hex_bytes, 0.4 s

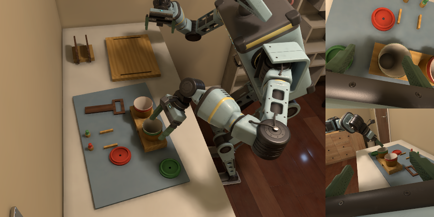R 23 737 1194, -4 7 -100, -100 -7 4, 110. L 23 864 712, -55 81 -20, -34 0 94, 92. Base. Camera 1006, 4 73 68, 100 -5 0

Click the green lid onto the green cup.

8008008008008008000006D13EB8E29827745EA309800800800
